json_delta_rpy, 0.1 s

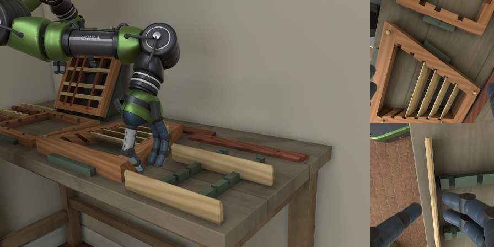R 126 -488 86, 6 -1 -100, 97 -23 6, 24, tips 0 -21 146, 12 21 146, -12 20 146. L 393 -69 247, 0 0 -100, 100 3 0, 126, tips 0 75 145, 12 -74 147, -12 -74 147. Base. Camera -451 -883 356, 85 45 -27, 45 -89 -5

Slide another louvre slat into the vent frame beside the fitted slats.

{"right": {"position": {"x": -1.4, "y": -8.6, "z": -9.9}, "rotation": {"roll": 0.1, "pitch": 0.0, "yaw": -0.2}, "grip": 0.12, "thumb": {"thumb_x": 0.0, "thumb_y": 1.4, "thumb_z": 0.0}, "index": {"index_x": 0.0, "index_y": -1.2, "index_z": 0.0}, "middle": {"middle_x": 0.0, "middle_y": -1.2, "middle_z": 0.0}}, "left": {"position": {"x": 0.2, "y": -0.6, "z": -0.1}}}
